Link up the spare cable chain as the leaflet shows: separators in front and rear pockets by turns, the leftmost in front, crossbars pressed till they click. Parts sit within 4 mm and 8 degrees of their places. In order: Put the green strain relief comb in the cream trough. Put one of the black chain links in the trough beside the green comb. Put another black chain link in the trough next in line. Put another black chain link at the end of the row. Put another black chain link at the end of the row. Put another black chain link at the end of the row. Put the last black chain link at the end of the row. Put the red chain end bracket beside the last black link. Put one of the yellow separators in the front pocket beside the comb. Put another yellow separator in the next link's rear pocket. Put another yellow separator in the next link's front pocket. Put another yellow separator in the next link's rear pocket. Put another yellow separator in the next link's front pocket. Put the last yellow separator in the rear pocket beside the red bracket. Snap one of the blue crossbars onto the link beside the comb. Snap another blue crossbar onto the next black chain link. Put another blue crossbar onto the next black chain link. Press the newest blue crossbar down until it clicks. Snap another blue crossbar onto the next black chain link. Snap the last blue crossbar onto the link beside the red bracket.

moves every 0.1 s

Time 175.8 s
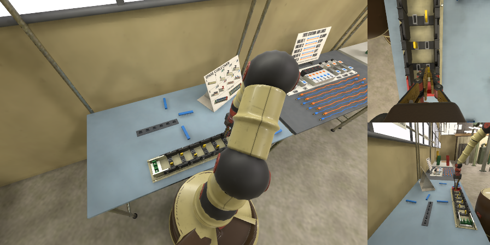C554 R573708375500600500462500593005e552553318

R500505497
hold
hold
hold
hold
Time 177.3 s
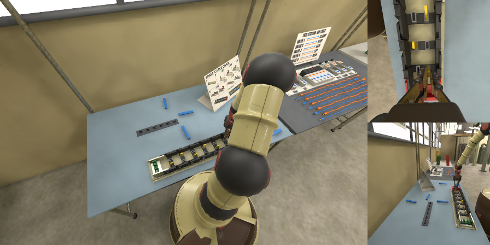C554 R574712375500600500463500593005e553556321

R500505499
R500504499
R500504498
hold
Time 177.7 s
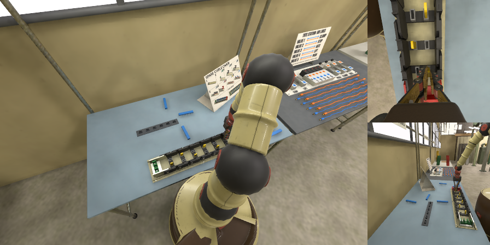C554 R574714375500600500463500593005e554557322

R500498499
hold
hold
R499499498
hold
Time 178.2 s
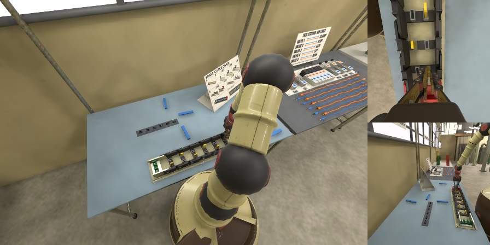C554 R574714375500600500463500593005e554557322

hold
R500498499500500500510
R500498499500500500509
hold
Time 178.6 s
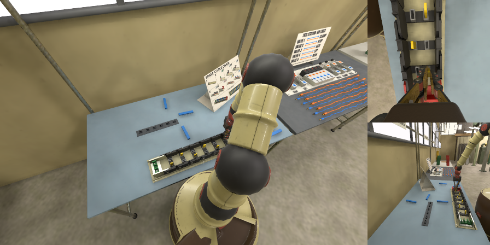C554 R573714375500600500463500593005e554557322

hold
hold
hold
hold
R500492498
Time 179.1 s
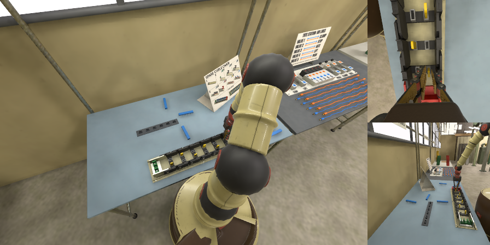C554 R573714375500600500463500593015e554557322

R500481498
R502466503500502500500
R506454510500506500523
R515456524500512500500
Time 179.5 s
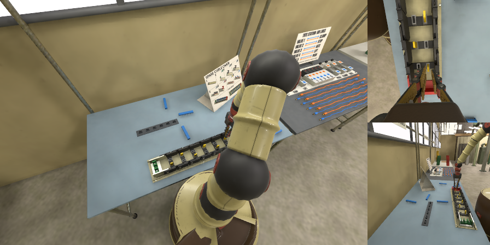C554 R574706376500600500465500594015e552551316

R525469541500519500500
R533485555499525500500
R536495561500528500500
R536500560500531500500
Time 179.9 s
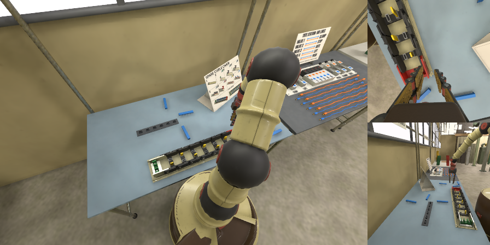C554 R584695394500600499492501600033e557555326

R535501557501533500500
R535500556501534499500
R534500556502535499500
R535501557502535499500
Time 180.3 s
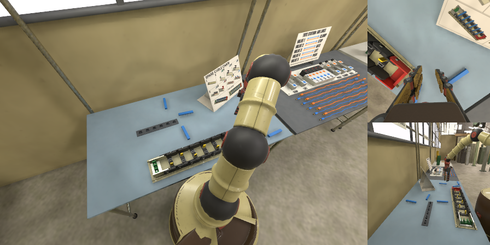C554 R599696420499600499542502591038e565568340

R536502557502535499500
R541502552501534499500
R546502544501532499500
R541503513501530499500
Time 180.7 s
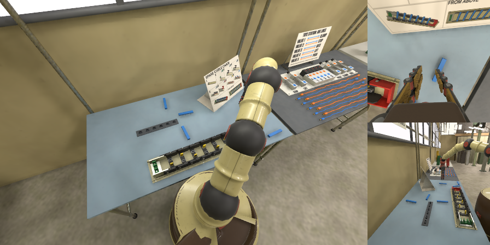C554 R615698441499600498579502562038e575587353

R529504473502527499500
R517507463502522498500
R511511485502517499500
R508517513500511499500
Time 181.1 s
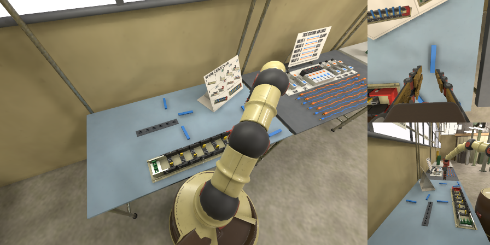C554 R624701435500600501594500533038e579586351

R507518523499506500500
R504510517
hold
hold
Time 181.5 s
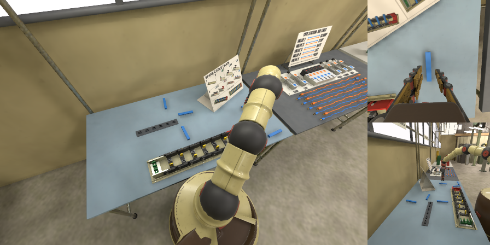C554 R626707440499600499596501528038e580595354

R499495496
hold
hold
hold
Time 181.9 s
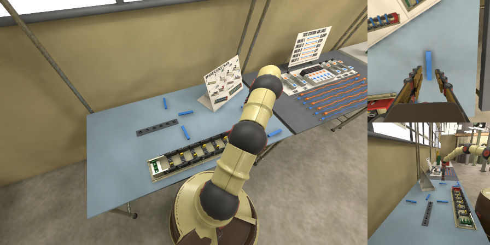C554 R626706440500600500596500528038e581595355

R499498499
R499498499
hold
hold
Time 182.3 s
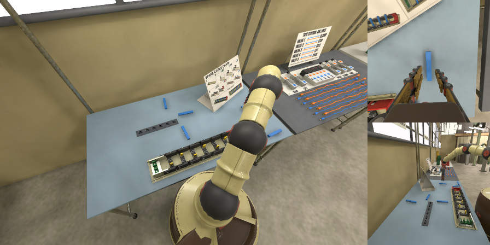C554 R626706440500600500596500528038e580595355

hold
R500500498
R500509498
R500520498
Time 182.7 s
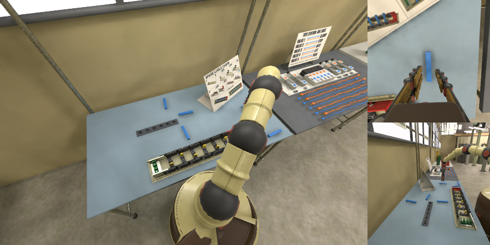C554 R626709440500600500596500528038e581596355

R500530498
R501532499
R500528498
R500519498
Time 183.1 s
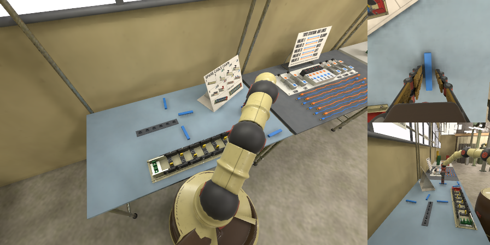C554 R626722440499600499596501528038e582604357

R499508498
R499501498
hold
R500498499501500500473
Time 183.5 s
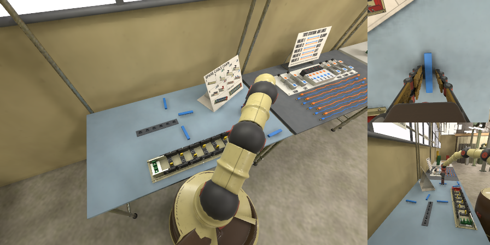C554 R626723440500600500596500528038e582605358

R500499499
hold
hold
hold
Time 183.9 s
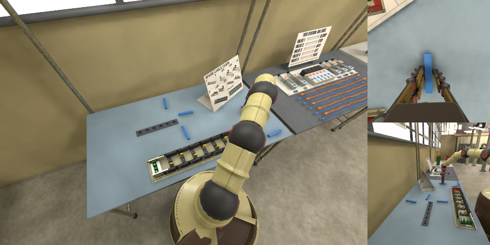C554 R626724440500600500596500528026e582605357

hold
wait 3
R500498498500500500491
hold
hold
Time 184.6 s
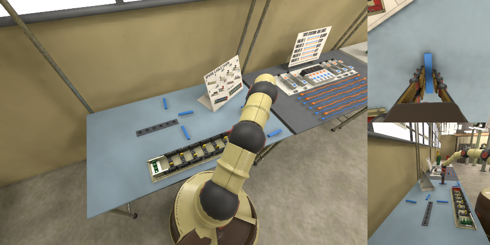C554 R626724440500600500596500528019e582605357

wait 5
R499496498
hold
hold
hold
hold
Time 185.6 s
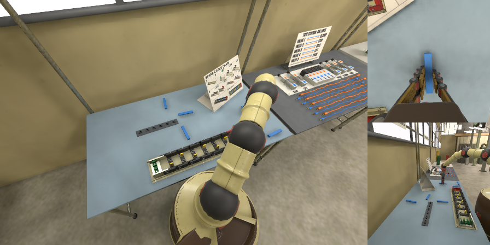C554 R626723440500600500596500528019e582604357

R499486498
R497472496
R489456491
R477452482
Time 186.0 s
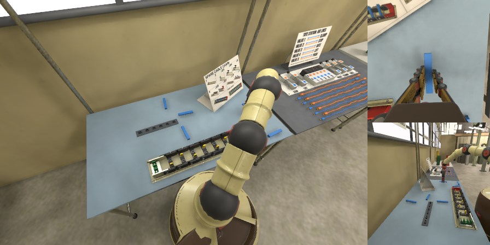C554 R623712437500600501596500528019e580597354

R462459471499499500500
R450472462499499500500
R442488456
R440494456499499501500
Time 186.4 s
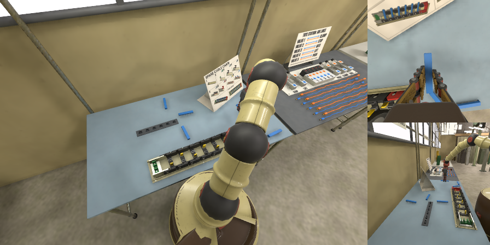C554 R604703423501600501596499529019e569575345

R440498455
R441498455499499501500
R441499455499499501500
R440498455499498501500
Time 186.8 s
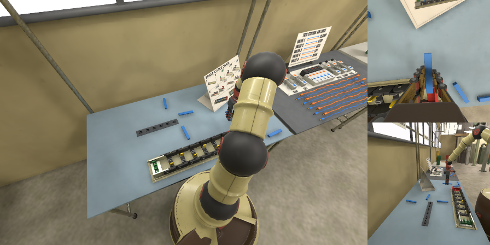C554 R581702406501600501595499531019e557562334

R440498455
R440498455499499501500
R441498455499499501500
R441498455499498501500
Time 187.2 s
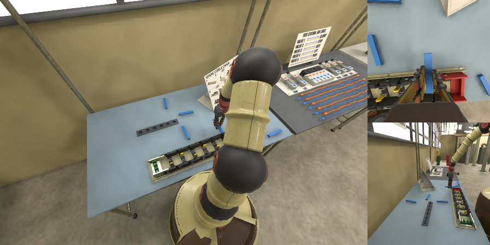C554 R557702389501600501595499532019e545554323

R441498456
R440498456
R440498456500499501500
R440498455499498501500
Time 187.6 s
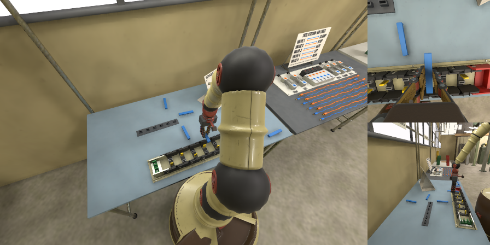C554 R534702372502600501594498534019e535548312

R441498455
R441498456499499502500
R440499456500499502500
R440499455
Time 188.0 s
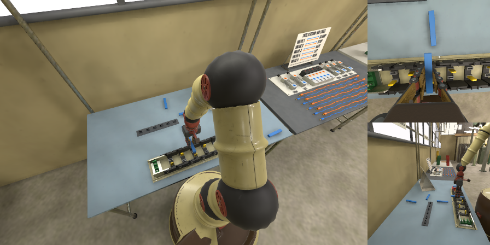C554 R510702354502600501593498536019e526544301

R441499456499499502500
R443499458
R450502463498499502500
R458505469
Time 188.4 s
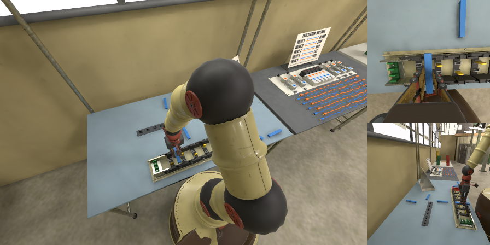C554 R489702339502600501593498537019e519543294

R472509479499499502500
R484511488
R494509495
hold
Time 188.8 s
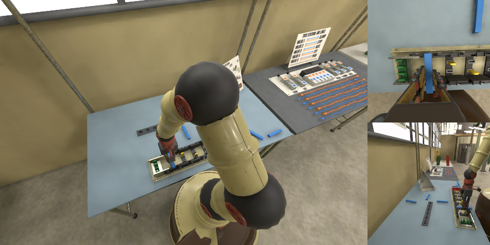C554 R483707334500600500593500537019e514545295

hold
hold
hold
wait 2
R502499501
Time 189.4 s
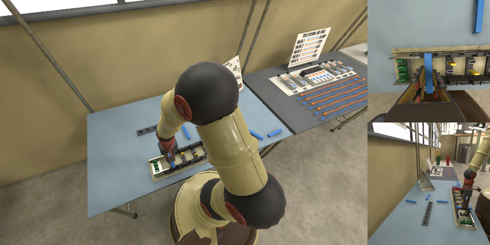C554 R483707334500600500593500537019e514545295

R503499501
hold
hold
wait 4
R501499500
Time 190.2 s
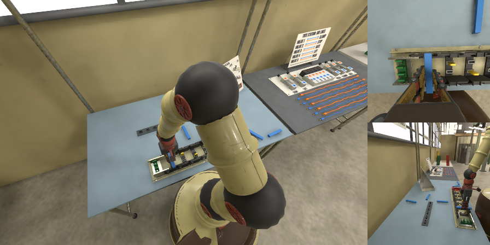C554 R483707334500600500593500537019e514545295

R501500499
R501502499
R501504499
R502505500
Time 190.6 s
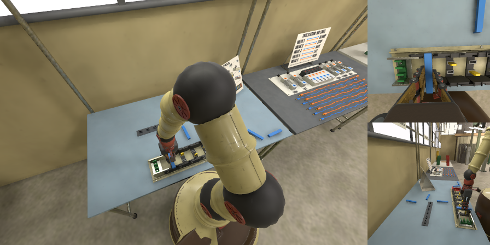C554 R483708334500600500593500537019e513546296

R502505500
R501504500
R501504500
R501505500
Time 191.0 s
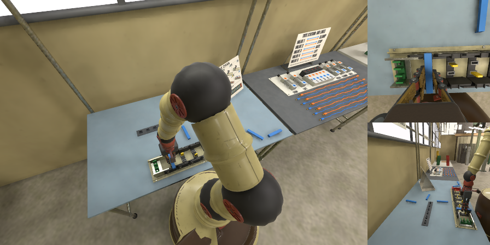C554 R483710334500600500593500537019e512547298

R501505499
R501504499
R501506499
R501507500
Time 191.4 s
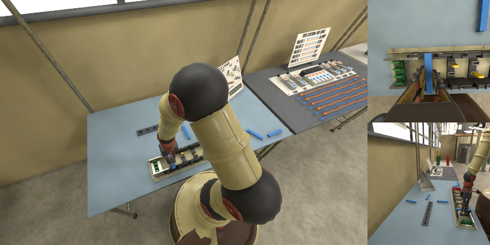C553 R483712334500600500593500537019e510548299

R501507500499500500500
hold
hold
R501503500
R501500500500500500514
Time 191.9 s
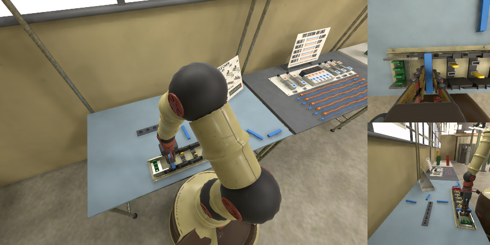C553 R483712335500600500593500537019e510548300

R501499500
hold
hold
hold
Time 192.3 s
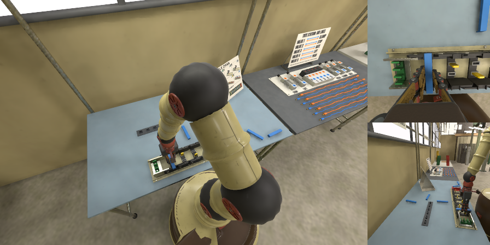C554 R483712334500600500593500537023e511548299

hold
hold
hold
R501497500
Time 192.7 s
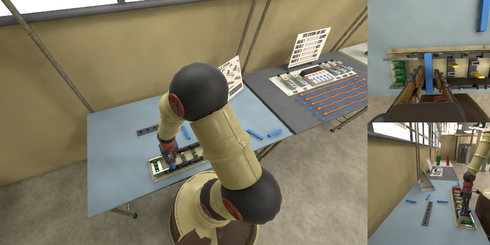C554 R483712334500600500593500537033e511548299

R501486500
R501475505500500500505
R498471524500501500500
R495477545
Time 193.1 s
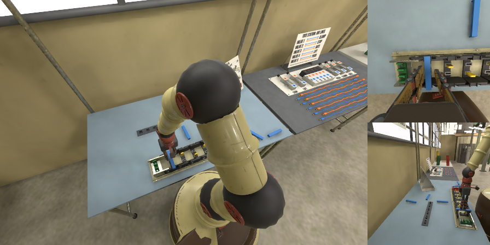C553 R482703340500600500593500537033e514545296

R491486564499502500500
R490494572500502500500
R490499574500503500500
R491499573501503500500
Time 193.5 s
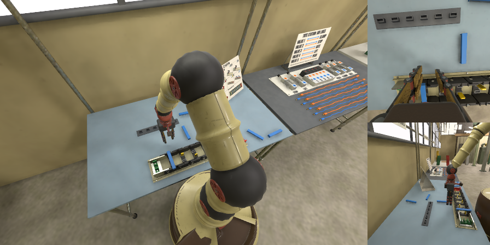C554 R478701368500600498594501534038e511549310

R491499572501503500500
R491499572502503500500
R490500573502503500500
R490500573502503500500
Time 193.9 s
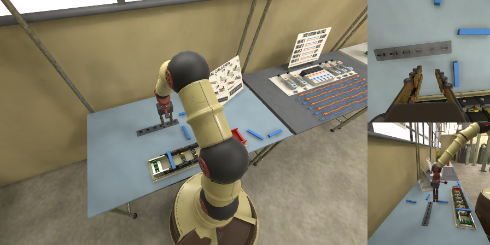C554 R474701397500600499595501530038e507558327

R490500574502503500500
R490499573502504500500
R490499573501504500500
R489499572501503500500
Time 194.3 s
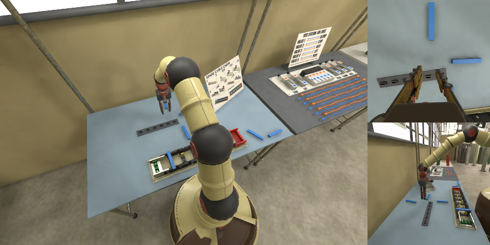C554 R469702426500600498597500525038e503571344

R490500571502502500500
R490501568502502500500
R491502561502502500500
R492504552502502500500
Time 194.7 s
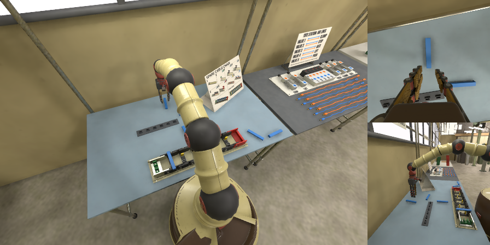C554 R466703452501600498597500523038e501592359

R494507537
R495509524
R497506510
hold
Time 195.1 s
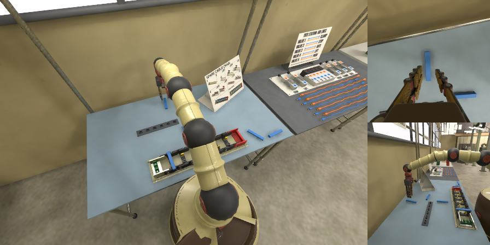C554 R464706461501600499598500522038e499606366

hold
hold
hold
hold
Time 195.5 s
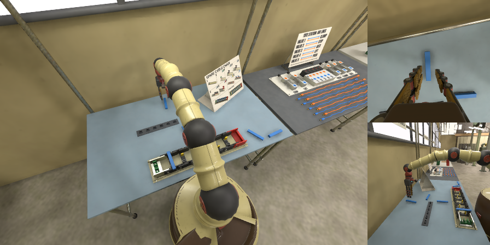C554 R464706461500600500598500522038e499605366

hold
R499498498
hold
R499498497
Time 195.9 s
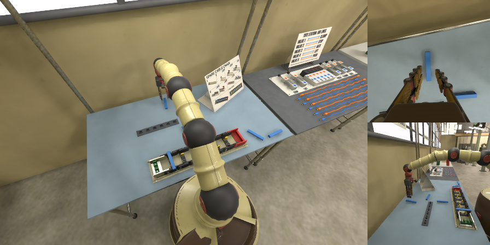C554 R464706461500600500598500522038e499606366

hold
hold
hold
R500509498
R499520497
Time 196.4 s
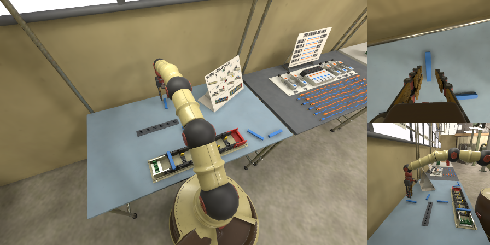C554 R464709461500600500598500522038e499606367

R499532496
R499532497
R500528497
R500519498
